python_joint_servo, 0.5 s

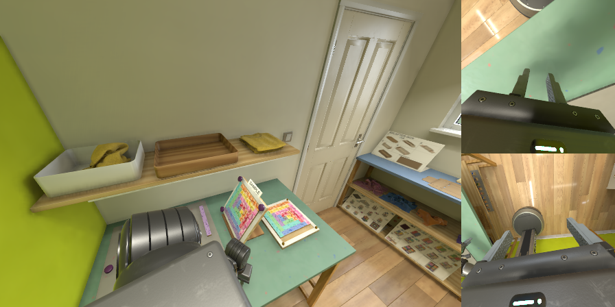R joints 120 41 -106 120 -82 21 167, 456 -279 455, 0 0 -100, 0 -100 0, 110. L joints -17 -8 23 121 -1 -102 -164, 272 348 68, 1 0 -100, -64 77 -1, 35. Torso joints 924. Base. Head 61 28. Camera 91 80 849, 43 77 -47, 87 -49 0
right.servo_j([2.089, 0.720, -1.857, 2.086, -1.437, 0.365, 2.906])
right.gripper.move(0.110)
left.servo_j([-0.291, -0.133, 0.401, 2.105, -0.014, -1.777, -2.857])
left.gripper.move(0.035)
torso.move(0.924)
base.move(0.000, 0.000, 0.000)
head.move(1.063, 0.489)

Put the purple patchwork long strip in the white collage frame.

right.servo_j([2.085, 0.716, -1.860, 2.074, -1.437, 0.365, 2.896])
left.servo_j([-0.287, -0.128, 0.397, 2.100, -0.016, -1.780, -2.851])
base.move(-0.049, 0.000, 0.014)
head.move(1.061, 0.490)
